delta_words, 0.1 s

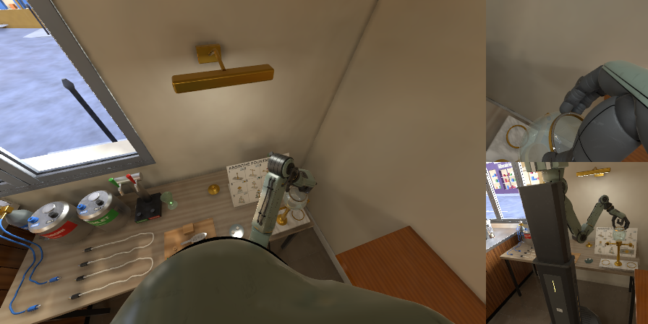R 243 647 383, 1 100 1, 98 -1 21, 62, tips 24 18 148, 30 93 149, 10 105 150, -13 52 68. Base. Head -18 50. Camera 1042, 0 77 64, 100 0 0

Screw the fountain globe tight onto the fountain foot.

R down 1 near 3 tipaway 0 open 29t494482500i500519501m497511500r500499506 B500500500 E500500
